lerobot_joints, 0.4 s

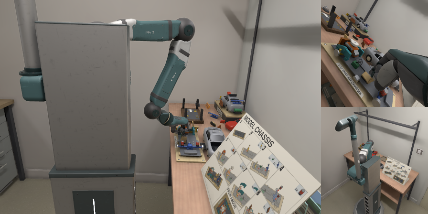R joints 69 77 130 -83 7, 217 -355 65, 19 -28 -94, 25 -91 32, 0, tips 21 44 80, 17 47 124, 6 44 74. Torso joints 835. Base. Camera -754 -174 539, 95 -6 -32, -5 -100 3
{"j1.pos": 68.9, "j2.pos": 77.2, "j3.pos": 129.7, "j4.pos": -82.9, "j5.pos": 7.0, "grip.pos": 0, "thumb_x.pos": 21.4, "thumb_y.pos": 43.8, "thumb_z.pos": 80.3, "index_x.pos": 17.5, "index_y.pos": 46.7, "index_z.pos": 124.2, "middle_x.pos": 5.7, "middle_y.pos": 43.7, "middle_z.pos": 74.0, "t1.pos": 834.8, "forward.pos": 0.0, "left.pos": 0.0, "turn_left.pos": 0.0}

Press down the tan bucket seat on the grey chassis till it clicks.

{"j1.pos": 68.9, "j2.pos": 79.6, "j3.pos": 127.5, "j4.pos": -83.0, "j5.pos": 7.0, "grip.pos": 0, "thumb_x.pos": 21.8, "thumb_y.pos": 44.3, "thumb_z.pos": 80.6, "index_x.pos": 17.4, "index_y.pos": 47.3, "index_z.pos": 124.8, "middle_x.pos": 5.7, "middle_y.pos": 43.7, "middle_z.pos": 73.9, "t1.pos": 834.7, "forward.pos": 0.0, "left.pos": 0.0, "turn_left.pos": 0.0}
